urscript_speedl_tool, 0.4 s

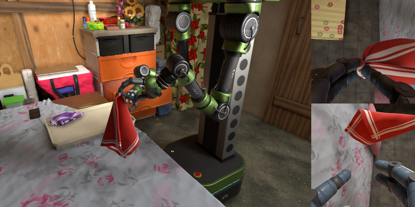R -142 487 1052, -28 31 -91, -10 -95 -30, 36, tips 0 -27 146, 12 26 146, -12 26 146. L -129 307 783, -99 14 -8, 14 99 1, 0, tips 0 5 144, 12 -12 147, -12 -12 147. Base. Camera 1192, 0 41 91, 100 0 0

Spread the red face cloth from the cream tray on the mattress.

speedl(in_tool([0.000, 0.000, 0.000, 0.00, 0.00, 0.00]), a=5) # right
rq_move(181) # right
set_thumb([0.000, 0.000, 0.000]) # right
set_index([0.000, 0.000, 0.000]) # right
set_middle([0.000, 0.000, 0.000]) # right
speedl(in_tool([0.000, 0.000, 0.000, 0.00, 0.00, 0.00]), a=5) # left
rq_move(255) # left
set_thumb([0.000, 0.000, 0.000]) # left
set_index([0.000, 0.000, 0.000]) # left
set_middle([0.000, 0.000, 0.000]) # left
set_base([0.000, 0.000, 0.000])
